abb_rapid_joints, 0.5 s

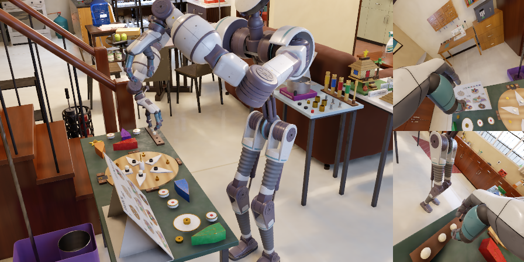R joints 12 95 -41 107 130 -55 -113, 338 -508 870, 1 1 -100, -18 98 1, 38, tips 22 28 154, 29 87 155, 6 87 155. L joints 100 26 -58 103 58 -108 62, 693 6 1371, -1 0 -100, -100 0 1, 50, tips 22 -23 153, 30 -93 155, 6 -93 154. Torso joints 547. Camera 1435 1262 1819, -56 -70 -43, -77 64 -3
T_ROB_R: MoveAbsJ [12.4,95.2,-41.1,107.2,129.9,-54.5,-113.0], vmax, fine, tool0;
T_ROB_R: g_MoveTo 38.3;
T_ROB_R: Set_thumb [21.8,28.4,153.6];
T_ROB_R: Set_index [29.4,87.1,154.6];
T_ROB_R: Set_middle [5.5,87.0,154.8];
T_ROB_L: MoveAbsJ [100.0,25.6,-58.0,102.8,57.9,-107.7,62.2], vmax, fine, tool0;
T_ROB_L: g_MoveTo 50.1;
T_ROB_L: Set_thumb [21.6,-22.8,153.1];
T_ROB_L: Set_index [29.6,-93.2,154.7];
T_ROB_L: Set_middle [6.1,-93.3,154.3];
Set_torso [546.8];

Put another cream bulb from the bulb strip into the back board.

T_ROB_R: MoveAbsJ [12.2,93.9,-40.7,106.3,128.0,-55.8,-113.2], vmax, fine, tool0;
T_ROB_R: g_MoveTo 38.6;
T_ROB_R: Set_thumb [21.9,28.5,153.6];
T_ROB_R: Set_middle [5.3,87.8,154.9];
T_ROB_L: MoveAbsJ [100.0,25.5,-58.0,102.7,57.9,-107.8,62.2], vmax, fine, tool0;
T_ROB_L: g_MoveTo 50.7;
T_ROB_L: Set_thumb [21.6,-22.3,153.6];
T_ROB_L: Set_index [29.6,-94.1,154.8];
T_ROB_L: Set_middle [6.0,-93.2,154.9];
